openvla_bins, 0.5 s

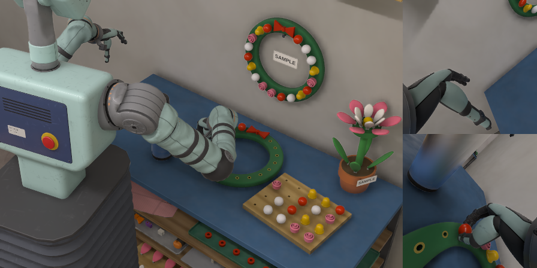R 15 16 2034, 3 67 74, -49 -63 59, 19, tips 14 22 105, 21 53 105, 9 54 104. L -294 -286 2027, 14 62 77, -53 71 -47, 81, tips 13 10 103, 18 -89 104, 3 -90 105. Base. Camera 2021, 0 -78 -63

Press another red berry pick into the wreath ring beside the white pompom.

128 124 125 128 128 128 74 124 95 144 130 145 134 127 144 135 128 128 128 128 128 128 255 128 128 128 128 128 128 128 128 128 128 128 128
